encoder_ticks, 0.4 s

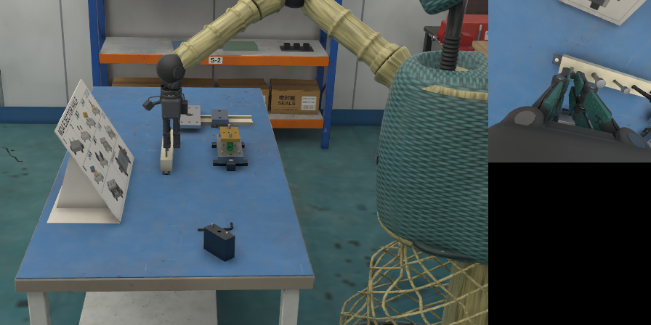R joints 124 22 44 90 -55 -63 -147, 815 -101 92, 0 -1 -100, 23 -97 1, 10. Torso joints 517. Base. Camera 320 1801 922, 13 -90 -42, -99 -16 3
3464,2301,2547,3077,1425,1326,378,10,517,0,0,2048

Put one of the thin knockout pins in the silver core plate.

3494,2315,2567,3075,1439,1281,370,0,518,0,0,2048
